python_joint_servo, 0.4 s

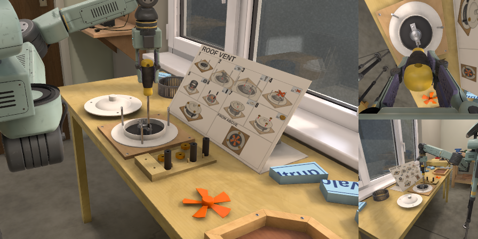R joints -85 111 71 93 67 106 -87, 627 271 224, 0 0 -100, 95 -31 0, 35. Torso joints 580. Base. Camera 135 -740 568, 47 78 -40, 86 -51 1
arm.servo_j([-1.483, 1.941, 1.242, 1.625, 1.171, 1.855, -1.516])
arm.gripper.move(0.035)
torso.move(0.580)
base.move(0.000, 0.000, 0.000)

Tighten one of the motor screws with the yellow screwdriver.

arm.servo_j([-1.472, 1.899, 1.214, 1.627, 1.207, 1.888, -0.638])
arm.gripper.move(0.026)
